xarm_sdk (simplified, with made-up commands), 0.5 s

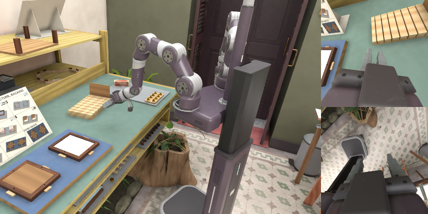R 224 -402 172, 0 -1 -100, -1 -100 1, 71. L 528 340 111, 66 45 -60, 28 -89 -36, 19. Base. Camera -566 1059 786, 60 -65 -46, -71 -70 6
right.set_servo_cartesian([224.5, -402.1, 171.9, 179.4, -0.3, -0.5])
right.set_gripper_position(645)
left.set_servo_cartesian([528.4, 340.3, 111.0, -149.1, -46.0, -5.6])
left.set_gripper_position(174)
base.move(0.0, 0.0, 0.0)

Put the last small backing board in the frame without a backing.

right.set_servo_cartesian([224.5, -402.3, 171.7, 179.5, -0.3, -0.5])
left.set_servo_cartesian([620.2, 212.7, 109.6, -171.7, -58.2, 20.2])
base.move(0.0, 0.2, 0.0)
